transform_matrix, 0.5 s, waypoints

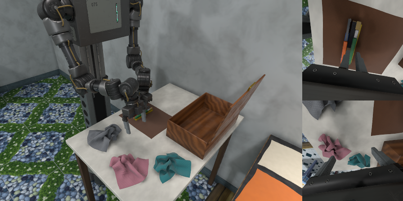R 559 -167 161, 23 0 -97, -11 99 -3, 110. L 390 48 65, 0 0 -100, 100 1 0, 18. Base. Camera 1098 -664 822, -55 61 -57, 72 69 4
right matrix: -0.967 -0.114 0.227 0.559 -0.118 0.993 -0.002 -0.167 -0.225 -0.029 -0.974 0.161; gripper: 0.110
left matrix: -0.011 1.000 0.002 0.390 1.000 0.011 -0.004 0.048 -0.004 0.002 -1.000 0.065; gripper: 0.018
base: 0.000 0.000 0.000

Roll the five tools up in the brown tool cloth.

right matrix: -0.923 -0.298 0.243 0.516 -0.308 0.951 -0.001 -0.170 -0.231 -0.076 -0.970 0.129; gripper: 0.101
left matrix: -0.010 1.000 0.002 0.370 1.000 0.010 0.000 0.079 0.000 0.002 -1.000 0.070; gripper: 0.022
base: 0.000 0.000 0.001
